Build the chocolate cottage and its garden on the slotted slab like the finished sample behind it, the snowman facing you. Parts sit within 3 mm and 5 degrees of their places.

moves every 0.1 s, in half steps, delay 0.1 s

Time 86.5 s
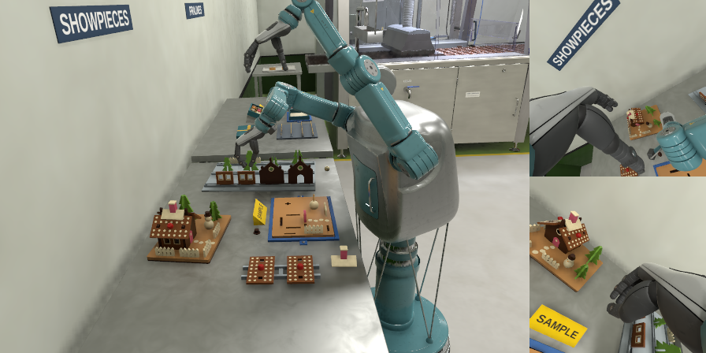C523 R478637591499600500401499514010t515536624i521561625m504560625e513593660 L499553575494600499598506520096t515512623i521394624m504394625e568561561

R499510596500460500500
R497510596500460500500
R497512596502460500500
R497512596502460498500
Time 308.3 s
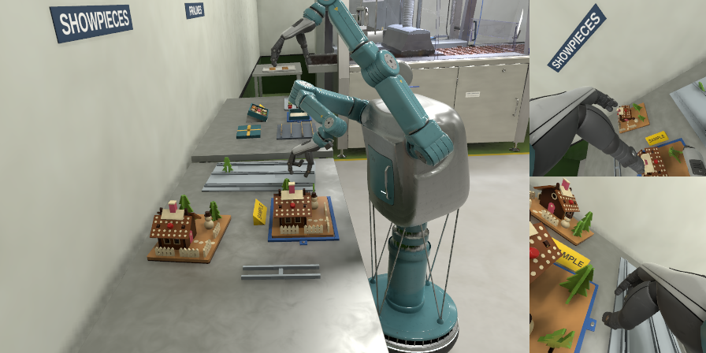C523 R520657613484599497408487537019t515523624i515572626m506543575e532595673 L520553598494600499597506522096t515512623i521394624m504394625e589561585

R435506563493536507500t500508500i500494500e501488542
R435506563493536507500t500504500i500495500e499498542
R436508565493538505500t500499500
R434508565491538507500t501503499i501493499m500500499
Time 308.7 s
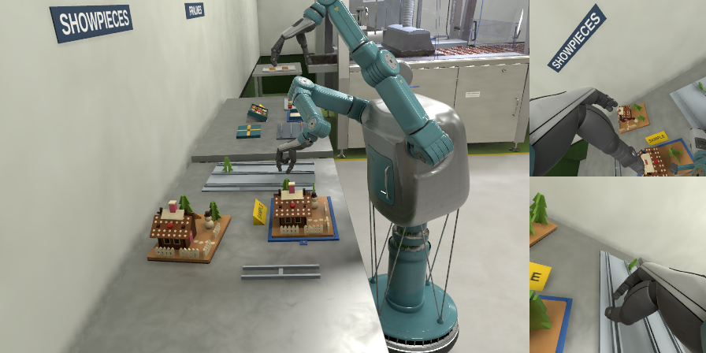C523 R506658626480598496422486561007t515530625i516563626m506543575e532594682 L520553598494600499597506522096t515512623i521394624m504394625e589561585

R435508563491536507500t500502500i500499500
R435508563491536507500
R435506563493538507500e499512528
R435506563493538505500e499510524
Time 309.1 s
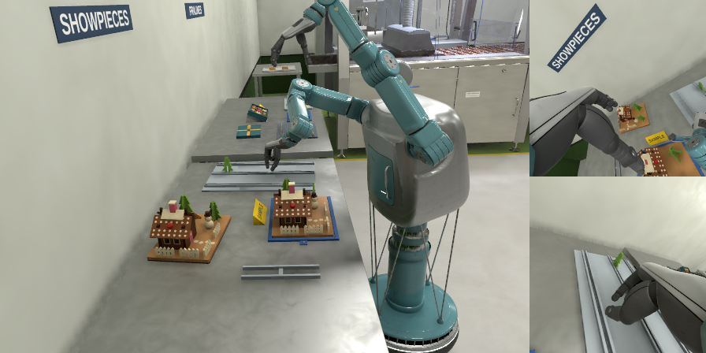C523 R493660639474596496441487580004t515532624i516560626m506543574e531598690 L520553598494600499597506522096t515512623i521394624m504394625e589561585

R437506563491536505500e500514522
R437508563491536507500e498518520
R435508563491536507500e496518514
R435508561493536507500e495518508
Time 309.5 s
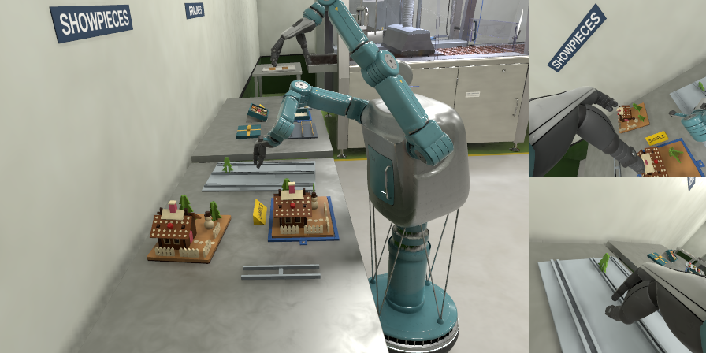C523 R481661651470595498462490592004t515532624i516560626m506543574e531600694 L520553598494600499597506522096t515512623i521394624m504394625e589561585

R435508563493538507500e496520502 Le500500500
R435506563491538507500e494520497
R437508561491536507500
R444510554493532507500
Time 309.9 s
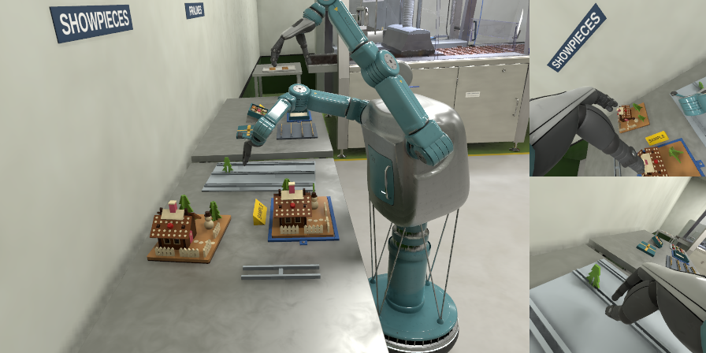C523 R467663665466594501489495599004t515532624i516560626m506543574e530604694 L520553598494600499597506522096t515512623i521394624m504394625e589561585

R451512545495526506500
R466510532496518504500
R480510520498512504500
R491506509
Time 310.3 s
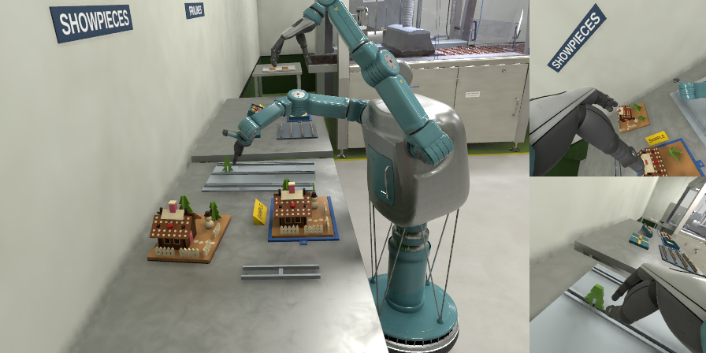C523 R457665675463593504508499600004t515532624i516560626m506543574e528609691 L520553598494600499597506522096t515512623i521394624m504394625e589561585

R496504502
R498500500500500500500
hold
R500500498
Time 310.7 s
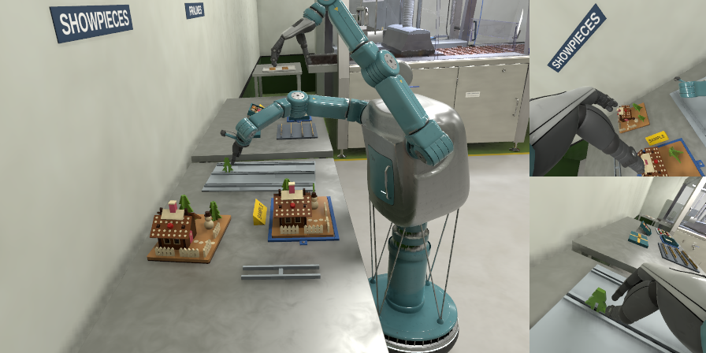C523 R456666676462593504511500599004t515532624i516560626m506543574e528610691 L520553598494600499597506522096t515512623i521394624m504394625e589561585

hold
hold
R500502500
R498504500
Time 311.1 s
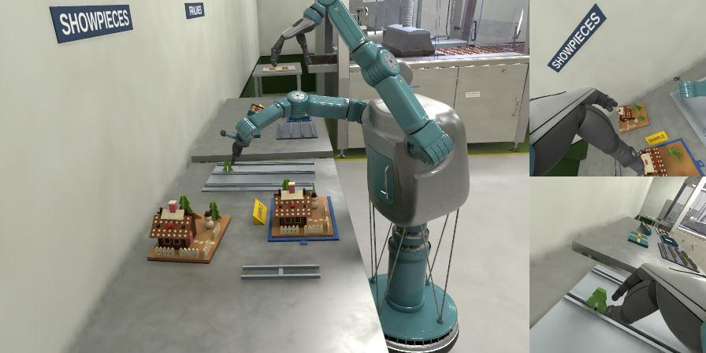C523 R456666676463593504511500599004t515532624i516560626m506543574e528610690 L520553598494600499597506522096t515512623i521394624m504394625e589561585

R494516501
R488528501
R486538502
R486536502
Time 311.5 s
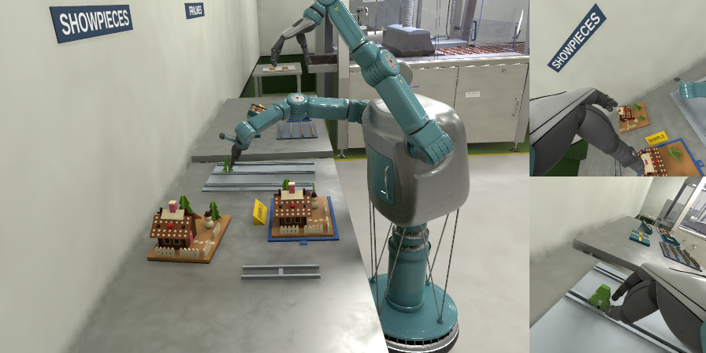C523 R453671676463593504511500599004t515532624i516560626m506543574e527614688 L520553598494600499597506522096t515512623i521394624m504394625e589561585

R490526501
R494512499
hold
hold
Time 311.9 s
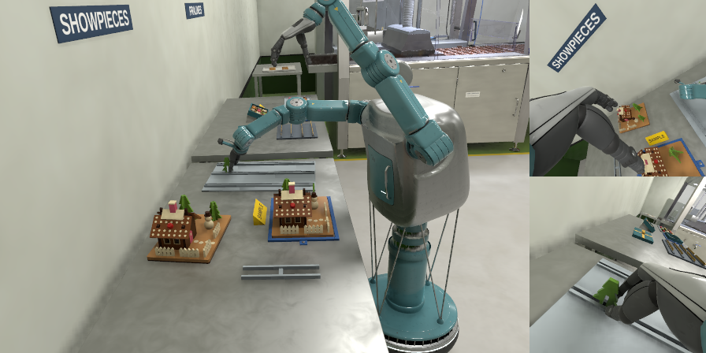C523 R452674676463593504511500599004t515532624i516560626m506543574e527616687 L520553598494600499597506522096t515512623i521394624m504394625e589561585

Rt500503500i500496500
Rt500505500i501494500
Rt500505500i501494500
Rt500505500i501493500
Rt500505500
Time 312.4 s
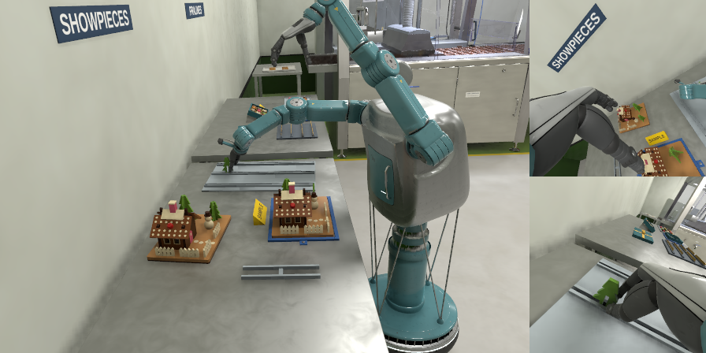C523 R452674676463593504511500599000t515536625i516556626m506543574e527616687 L520553598494600499597506522096t515512623i521394624m504394625e589561585

Rt500503498i500495498
Rt501506497i501493497m500500497
R500500500
R500496500t500508498i501493498m500500497
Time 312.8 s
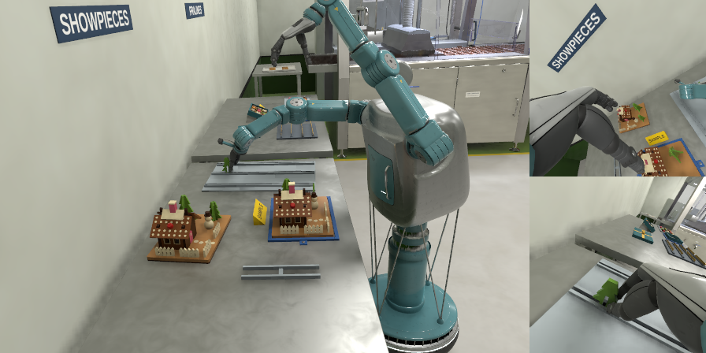C523 R452674676463593504511500599000t515537624i516554626m506543573e527616687 L520553598494600499597506522096t515512623i521394624m504394625e589561585

R500486500m500500497
R500478500
R500476500t501507498m501500497
R500478498e502482498
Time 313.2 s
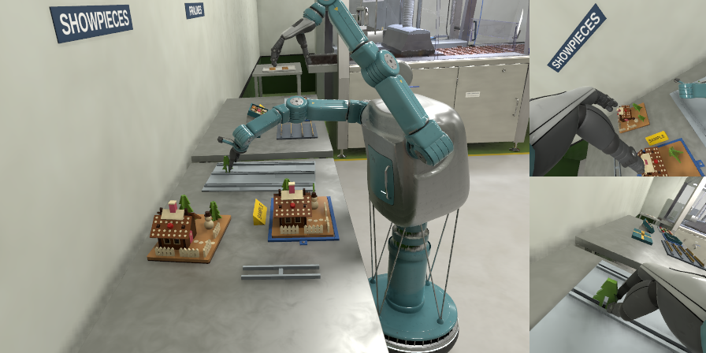C523 R452672676463593504511500599000t515537624i516554626m506544569e527615687 L520553598494600499597506522096t515512623i521394624m504394625e589561585

R500484500m500500497
R500490500
R500498500
hold
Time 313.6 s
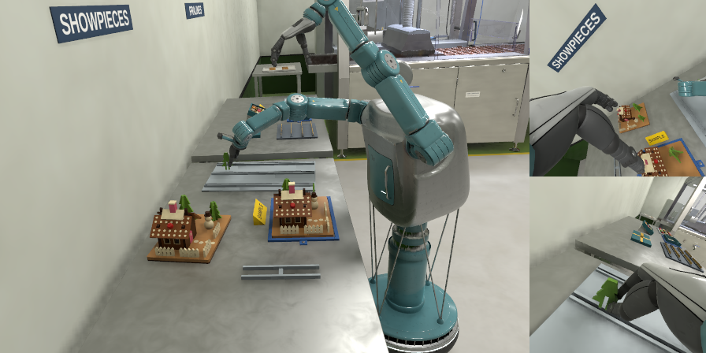C523 R452668676463593504511500599000t515537624i516554626m506544566e527612687 L520553598494600499597506522096t515512623i521394624m504394625e589561585

hold
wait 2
R502498498500498500500
R507494495500492500500
R511492489500486500500
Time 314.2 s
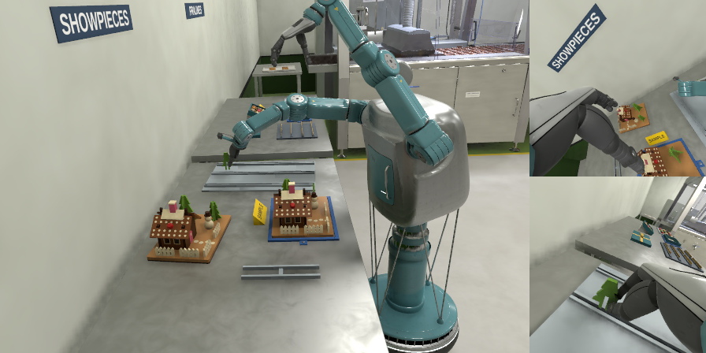C523 R452668676463593504510500599000t515537624i516554626m506544566e527612687 L520553598494600499597506522096t515512623i521394624m504394625e589561585

R520492482500478500500
R527492475500470500500
R533492472500464500500
R536492468498462500500
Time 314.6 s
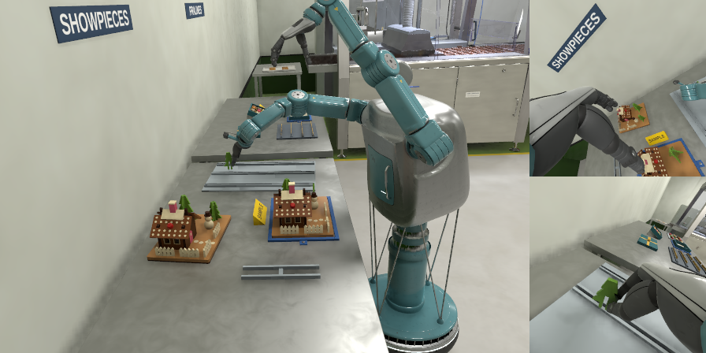C523 R457666671462593497492499600000t515537624i516554626m506544566e529608696 L520553598494600499597506522096t515512623i521394624m504394625e589561585

R536492468498462500500e514478540
R534494468500460500500
R534494468500460500500
R536494468500460500500
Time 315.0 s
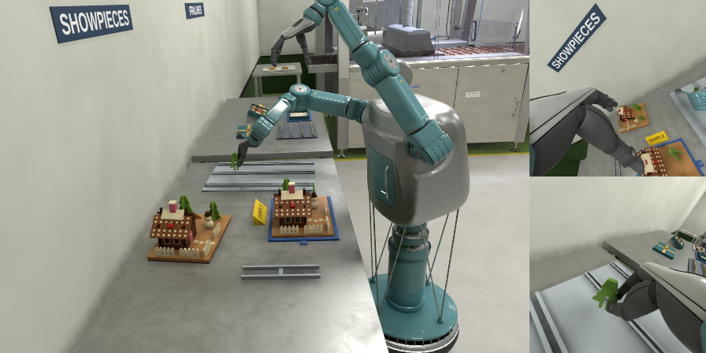C523 R463665665464592488468500595000t515537624i516554626m506544566e532605703 L520553598494600499597506522096t515512623i521394624m504394625e589561585

R534492468500462500500
R534492466500460500500
R534492466498460500500e515488528
R534494468498460500500
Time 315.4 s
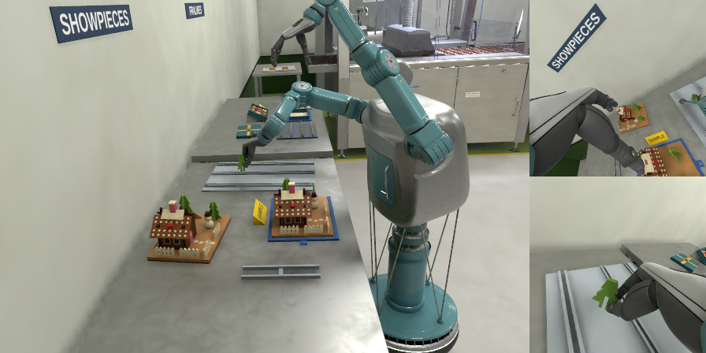C523 R471664657468592478442499582000t515537624i516554626m506544566e534603709 L520553598494600499597506522096t515512623i521394624m504394625e589561585

R534494468500462500500
R534494468500462500500
R534492468500460500500
R534492468500460500500
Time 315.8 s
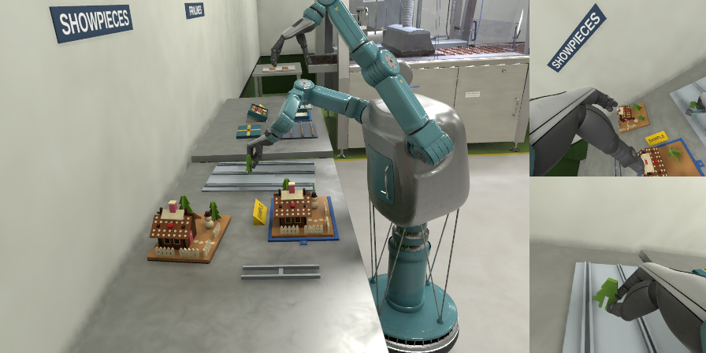C523 R479662649476592469420499560000t515537624i516554626m506544566e538602716 L520553598494600499597506522096t515512623i521394624m504394625e589561585

R534492468500460500500e512496519
R534494466498460500500e510494517
R532494465498462500500
R532494465500462500500
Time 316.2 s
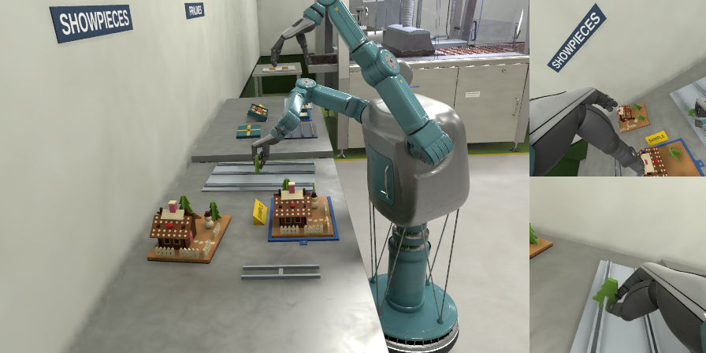C523 R485661643485592464407499538000t515537624i516554626m506544566e540602718 L520553598494600499597506522096t515512623i521394624m504394625e589561585

R534492466500460500500
R534492468498460500500
R532492467498460500500
R532494465498460500500e504494504
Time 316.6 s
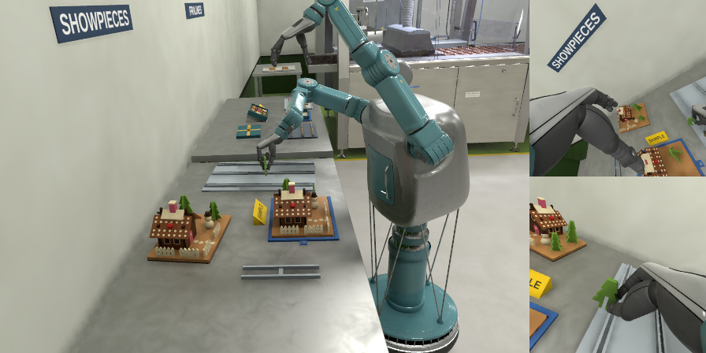C523 R494659635496592461400499507000t515537624i516554626m506544566e541602721 L520553598494600499597506522096t515512623i521394624m504394625e589561586

R532494465500460500500 Le498500496
R534492466500460500500
R534494466498462500500
R532492463498462500500
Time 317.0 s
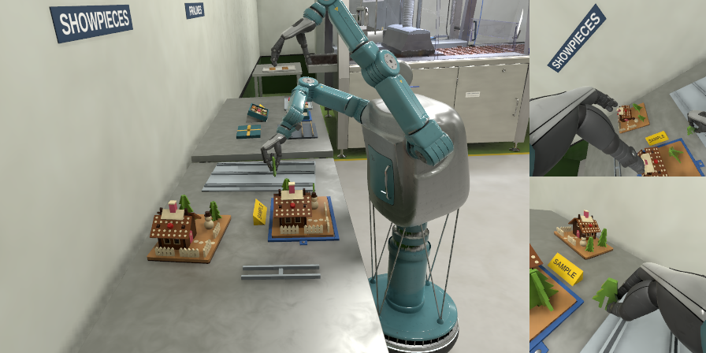C523 R500658628506592461402499481000t515537624i516554626m506544566e542601721 L520553598494600499597506522096t515512623i521394624m504394625e589561585

R532492465498460500500
R532492463500460500500
R534494464500460500500
R534494464498460500500e490494481
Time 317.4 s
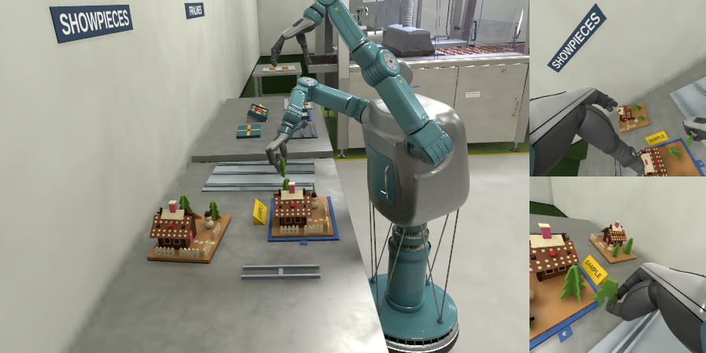C523 R507656621517592464411498455000t515537624i516554626m506544566e541601719 L520553598494600499597506522096t515512623i521394624m504394625e589561585

R532494465498460498500
R532492465500460500500
R534494464500460500500
R534494464498460500500
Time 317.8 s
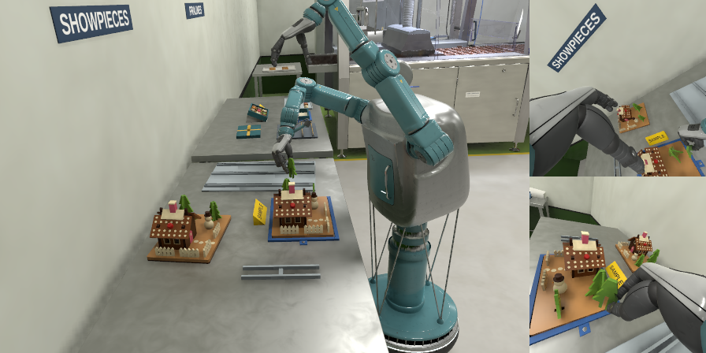C523 R514655613527591470427498431000t515537624i516554626m506544566e538600715 L520553598494600499597506522096t515512623i521394624m504394625e589561585

R534494464498460500500
R534492464500460500500
R534492464500460500500
R534494464498462500500
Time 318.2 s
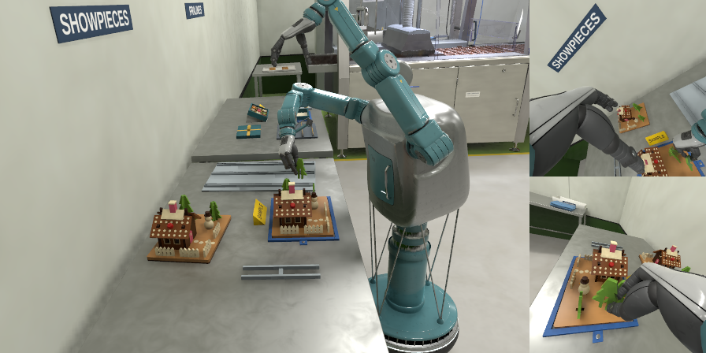C523 R522653606535591478450498414000t515537624i516554626m506544566e534605708 L520553598494600498597506522096t515512623i521394624m504394625e589561585

R532496465498462500500e483516456
R530496465498464500500
R525500471500470500500
R521504478500476500500
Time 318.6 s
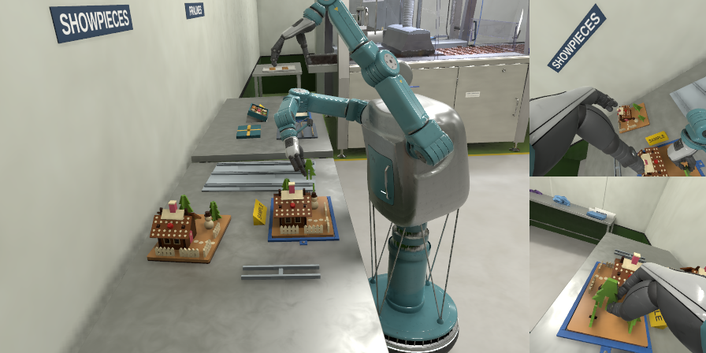C523 R530652598540591488478497403000t515537624i516554626m506544566e529609697 L520553598494600498597506522096t515512623i521394624m504394625e589561585

R513508487500486500500
R507508493500494500500
R502506498500498500500
R500504500
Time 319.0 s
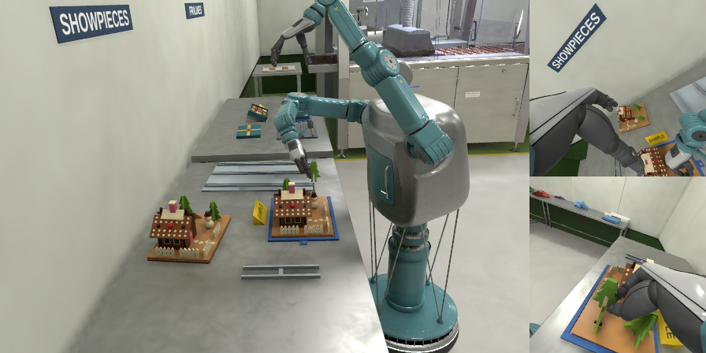C523 R532653596541591492487498401000t515537624i516554626m506544566e528611694 L520553598494600498597506522096t515512623i521394624m504394625e589561585

hold
hold
hold
R498502500
R498504500
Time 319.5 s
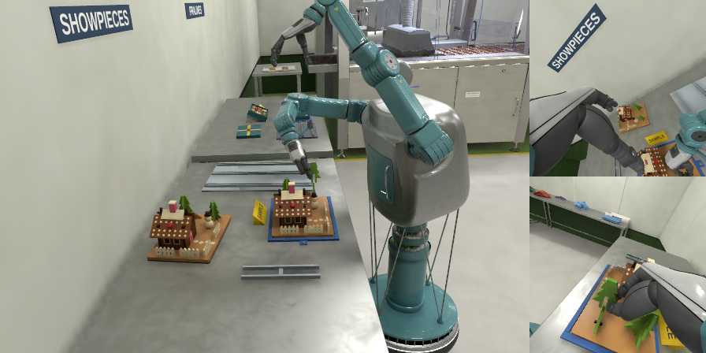C523 R532654596541591492487498401000t515537624i516554626m506544566e528611694 L520553598494600499597506522096t515512623i521394624m504394625e589561585

R498508500
R500514500
R500522500
R500528500
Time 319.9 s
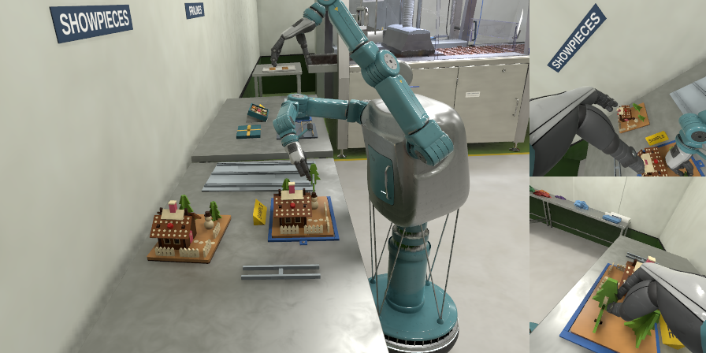C523 R532656596541591492487498401000t515537624i516554626m506544566e528612694 L520553598494600499597506522096t515512623i521394624m504394625e589561585

R500534500
R500536500
R500530500
R500524502e500506502
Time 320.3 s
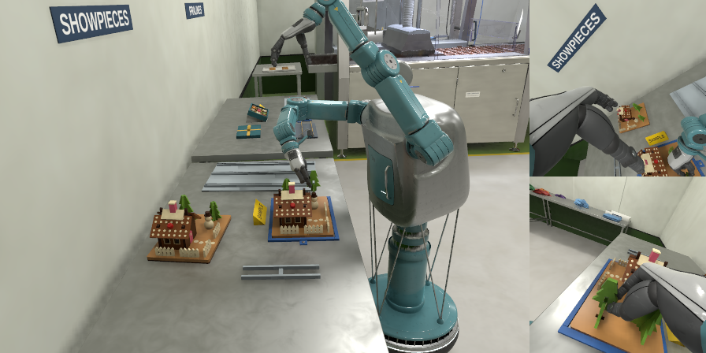C523 R532663596541591492487498401000t515537624i516554626m506544566e528616694 L520553598494600499597506522096t515512623i521394624m504394625e589561585

R500518500
R500514500
R500512500
R500508500
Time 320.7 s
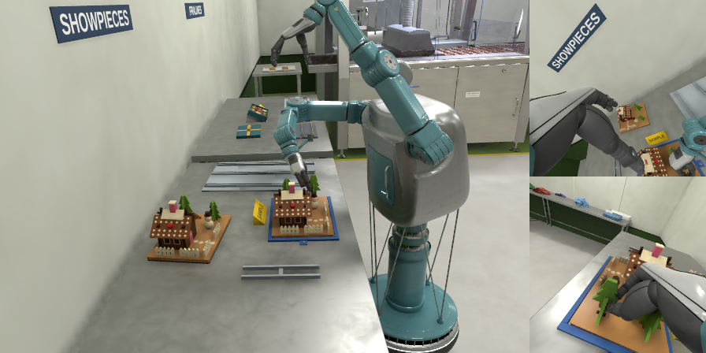C523 R532667596541591492487498401000t515537624i516554626m506544566e528618694 L520553598494600499597506522096t515512623i521394624m504394625e589561585

R500504500
R500502500
Rt502507498m500501500
hold
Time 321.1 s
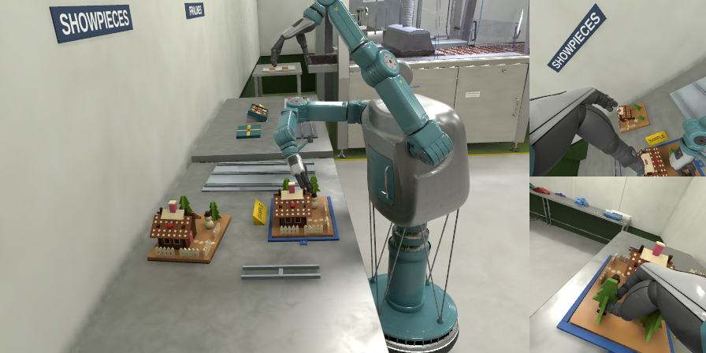C523 R532668596541591492487498401000t515537624i516554626m506544566e528618694 L520553598494600499597506522096t515512623i521394624m504394625e589561585

hold
hold
R500504500
R500510500
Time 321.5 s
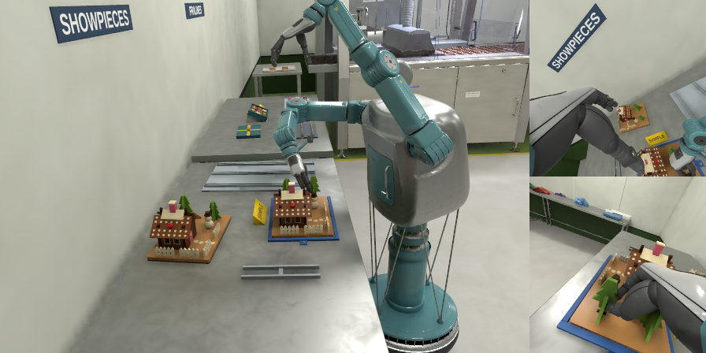C523 R532668596541591492487498401000t515537624i516554626m506544566e528618694 L520553598494600499597506522096t515512623i521394624m504394625e589561585

R500516500
R500518498
R500516498
R500510500
